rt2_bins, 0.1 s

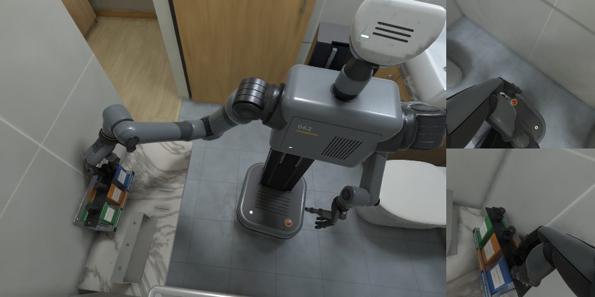R 318 -666 981, 8 -7 -99, 75 -66 11, 23, tips 17 27 123, 25 67 124, 6 67 124, -13 42 57. L 195 139 662, 11 -77 -63, -26 -64 73, 96, tips 17 13 122, 29 -106 123, 6 -107 125, -18 -107 121. Base. Camera 510 -174 1700, -46 -15 -87, -28 96 -2

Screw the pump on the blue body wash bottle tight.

0 128 128 128 128 128 162 234 128 128 128 128 128 128 128 128 128 128 128 128 128 128 128 128 128 128 0 128 128 128 128 128 128 128 128 128 128 128 128 128 128 128
